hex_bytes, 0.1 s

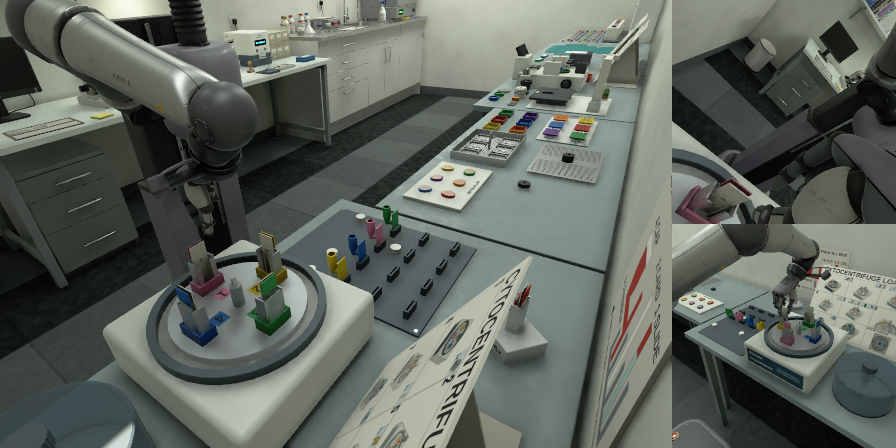R -207 278 472, -5 100 5, -69 -7 72, 10, tips 13 23 105, 13 53 106, 6 37 57, -8 35 50. Base. Camera 489, -3 52 85, 100 5 0

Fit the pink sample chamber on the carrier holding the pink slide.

6C482482681D7E4950B42800800800800800800800800800800800800800800800
